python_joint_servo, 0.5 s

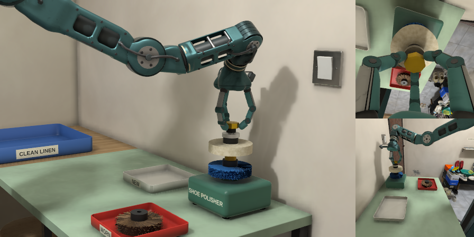R joints -8 56 52 42 -107 98, 622 145 234, 0 0 -100, 22 -98 0, 39, tips 0 -27 152, 24 14 153, -24 14 153. Torso joints 746. Base. Camera 305 -1165 479, 13 98 -17, 99 -13 1
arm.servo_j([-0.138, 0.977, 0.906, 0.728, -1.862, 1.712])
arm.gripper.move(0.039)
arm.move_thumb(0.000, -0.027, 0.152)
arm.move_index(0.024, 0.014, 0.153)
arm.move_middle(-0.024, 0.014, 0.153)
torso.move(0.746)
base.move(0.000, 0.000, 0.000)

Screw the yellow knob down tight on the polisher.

arm.servo_j([-0.187, 0.762, 1.359, 0.390, -1.536, 2.611])
arm.gripper.move(0.020)
arm.move_thumb(0.000, -0.006, 0.142)
arm.move_index(-0.004, -0.002, 0.136)
arm.move_middle(0.004, -0.002, 0.136)
